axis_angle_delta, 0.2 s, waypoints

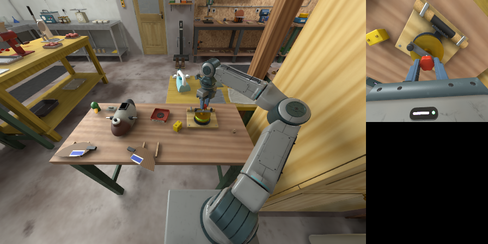R 585 28 137, 0 1 -100, 65 -76 -1, 31. Camera 19 151 601, 68 0 -73, 1 -100 0

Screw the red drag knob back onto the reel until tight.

position: 0.0 0.0 -0.8; rotation: 0.22 0.37 -0.90 0.1; gripper: 0.0
